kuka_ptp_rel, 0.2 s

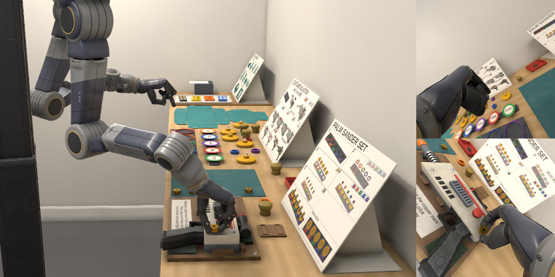R joints 62 1 -5 91 34 -78 -69, 341 -418 64, -1 1 -100, 99 15 -1, 16, tips 12 31 124, 24 62 125, 6 61 124, -10 41 61, -21 40 56. L joints 26 -20 16 112 78 -58 -78, 410 274 220, 62 -16 -76, -74 20 -65, 0, tips 21 -44 80, 17 -48 125, 6 -44 74, -10 -40 66, -22 -39 59. Torso joints 796. Base. Camera -35 -1524 614, 30 92 -27, 95 -30 1

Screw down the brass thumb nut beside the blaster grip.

R: PTP_REL {A1 0.58, A2 -7.53, A3 -5.01, A4 6.07, A5 -11.84, A6 14.41, A7 25.25}
R: GRIP(0.8)
R: SET_thumb({thumb_x 1.1, thumb_y 0.2, thumb_z -0.2})
R: SET_ring({ring_x 0.0, ring_y 0.0, ring_z -1.2})
R: SET_little({little_x -0.6, little_y -0.3, little_z -0.9})
L: PTP_REL {A1 -0.01, A2 -0.06, A3 -0.06, A4 -0.04, A5 0.04, A6 0.09, A7 -0.11}
